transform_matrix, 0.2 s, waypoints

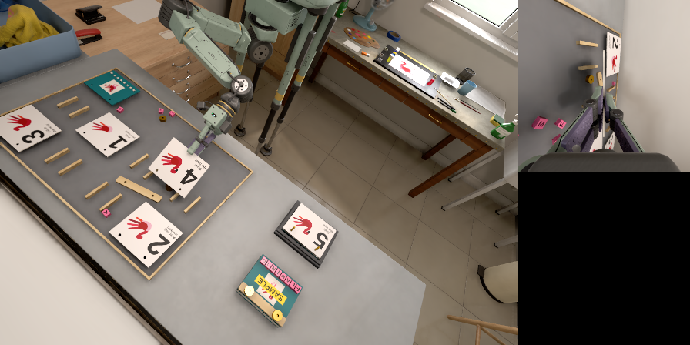R 795 170 902, 85 -1 -52, 52 0 85, 1. Base. Camera 1180 486 1554, -58 -14 -80, -56 79 26
matrix: 0.004 0.521 0.854 0.795 1.000 0.003 -0.007 0.170 -0.006 0.854 -0.521 0.902; gripper: 0.001
base: 0.000 0.000 0.000

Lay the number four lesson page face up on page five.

matrix: 0.004 0.494 0.870 0.775 1.000 0.003 -0.007 0.225 -0.006 0.870 -0.494 0.903; gripper: 0.000
